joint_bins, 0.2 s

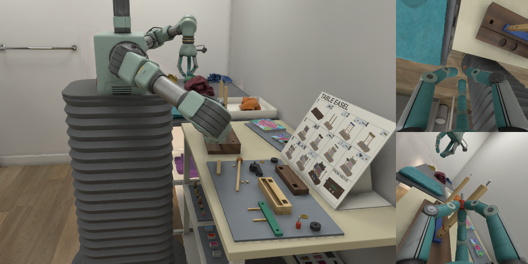R joints 65 48 -110 118 54 39 59, 404 -6 203, 25 95 17, 94 -28 20, 8, tips 0 -13 146, 11 6 146, -10 5 146. L joints 94 76 -71 133 -124 135 -36, 320 347 281, 0 1 -100, 71 -71 -1, 20, tips 0 18 146, 16 -9 147, -16 -9 147. Torso joints 391. Base. Camera 99 -1360 571, 15 93 -33, 99 -15 2

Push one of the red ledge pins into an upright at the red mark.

128 129 127 128 126 129 129 0 128 128 128 128 128 128 128 128 128 128 127 128 128 128 129 129 36 128 128 128 128 128 128 128 128 128 128 128 128 128
